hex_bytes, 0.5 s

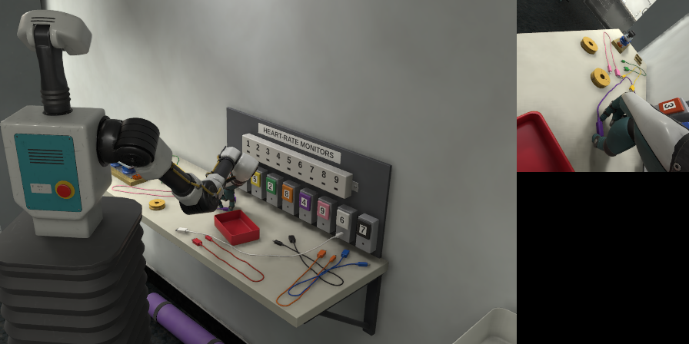R -111 954 1826, 7 100 7, -77 0 64, 17, tips 16 25 124, 15 69 125, 6 43 72, -10 40 63, -21 39 58. Base. Camera 1829, 0 41 91, 100 -1 0

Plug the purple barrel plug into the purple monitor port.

7D480568F800800800D508008008008008008008007FC81380180081D800800800800800800
